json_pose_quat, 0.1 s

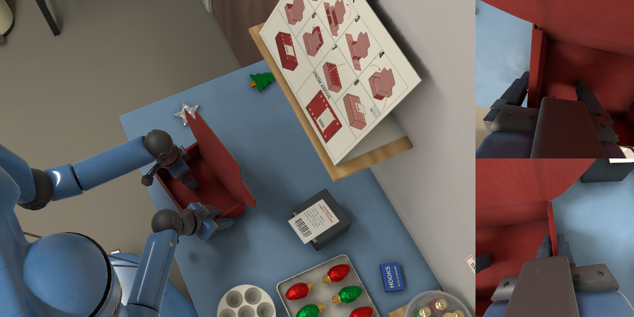R 436 -112 37, 64 -21 -74, -15 -98 15, 17. L 453 84 16, 17 -6 -98, -16 -99 3, 93. Base. Camera 148 -522 1479, 28 32 -90, 71 -70 -3
{"right": {"position": [0.436, -0.112, 0.037], "rotation": [0.097, 0.932, -0.044, 0.347], "gripper": 0.017}, "left": {"position": [0.453, 0.084, 0.016], "rotation": [0.022, 0.993, -0.080, 0.087], "gripper": 0.093}, "base": [0.000, 0.000, 0.000]}

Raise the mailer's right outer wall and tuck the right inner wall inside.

{"right": {"position": [0.439, -0.114, 0.037], "rotation": [0.116, 0.926, -0.045, 0.358], "gripper": 0.013}, "left": {"position": [0.452, 0.086, 0.001], "rotation": [0.006, 0.993, -0.082, 0.087], "gripper": 0.094}}
